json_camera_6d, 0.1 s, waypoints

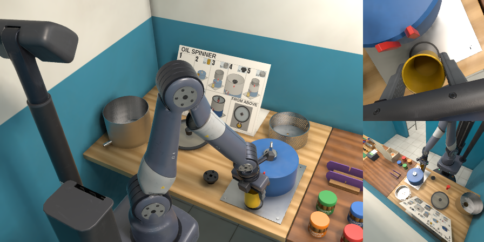R 241 235 1257, 26 59 76, 74 38 -55, 54. Base. Camera 1065, -7 -77 -63
{"arm": {"position": [0.241, 0.235, 1.257], "rotation": [0.616, -0.710, 0.341, 0.742, 0.379, -0.552], "gripper": 0.054}, "base": [0.000, 0.000, 0.000]}

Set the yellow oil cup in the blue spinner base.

{"arm": {"position": [0.247, 0.233, 1.265], "rotation": [0.614, -0.712, 0.341, 0.744, 0.376, -0.553], "gripper": 0.045}, "base": [0.000, 0.000, 0.001]}
